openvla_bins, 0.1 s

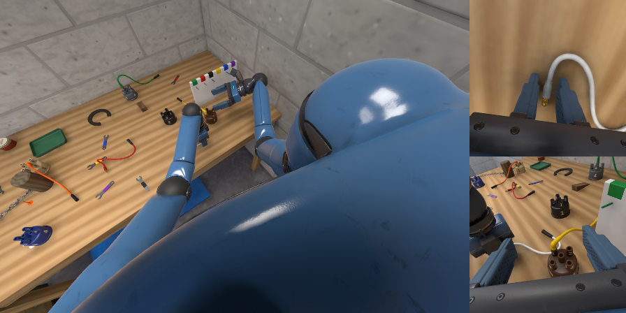R -96 -278 765, -93 27 25, -14 -89 44, 94. L -169 -78 828, 0 44 90, -60 -72 35, 27. Base. Camera 721, 0 -44 -90

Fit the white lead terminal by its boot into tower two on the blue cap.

128 128 128 128 128 128 255 128 128 128 128 128 128 8 128 128 128
